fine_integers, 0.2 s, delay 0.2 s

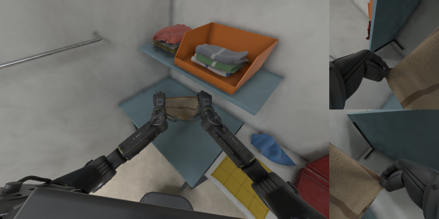R 640 -127 971, 76 8 -64, 64 6 77, 2, tips 14 37 102, 18 51 105, 4 51 105, -11 46 103, -24 48 92. L 614 83 969, 76 11 -64, -64 -9 -77, 0, tips 14 -38 102, 18 -51 105, 4 -50 105, -11 -44 102, -23 -46 91. Base. Head 7 50. Camera 129 9 1460, 63 8 -77, 12 -99 0
64027,-12674,97105,16288,18019,8436,156,1428,3702,10180,1803,5103,10548,360,5134,10539,-1096,4586,10261,-2363,4760,9218,61425,8324,96921,-17960,15641,-7210,0,1400,-3824,10181,1834,-5092,10534,356,-4958,10536,-1081,-4433,10249,-2339,-4572,9140,0,0,0,1221,8801

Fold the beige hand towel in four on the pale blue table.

64025,-12714,99107,16288,18015,8435,0,1459,4648,9820,1731,4135,10207,381,4603,10304,-1097,4644,10261,-2349,4822,9219,61431,8385,98936,-17964,15635,-7198,0,1475,-4760,9804,1690,-4098,10208,404,-4515,10340,-1082,-4428,10251,-2332,-4568,9141,1,15,-1,1227,8789
